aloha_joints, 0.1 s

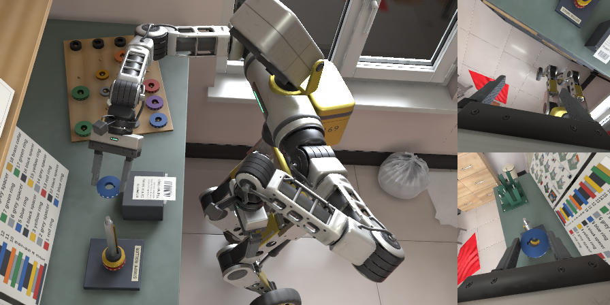R joints 94 7 -74 78 -96 63 10, 521 143 269, 32 62 -71, 89 -46 0, 55. L joints 12 105 23 126 124 -108 43, 260 337 286, 0 0 -100, 0 -100 0, 110. Torso joints 354. Base. Camera 552 880 1323, -24 -57 -78, -96 28 9
[0.211, 1.826, 0.407, 2.192, 2.163, -1.894, 0.748, 1.00, 1.641, 0.130, -1.296, 1.365, -1.681, 1.091, 0.167, 0.50, 0.354, 0.000, 0.000, 0.000]

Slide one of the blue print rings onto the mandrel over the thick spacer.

[0.211, 1.825, 0.407, 2.192, 2.164, -1.894, 0.748, 1.00, 1.630, -0.014, -1.264, 1.136, -1.592, 1.085, -0.076, 0.41, 0.354, 0.000, 0.000, 0.000]
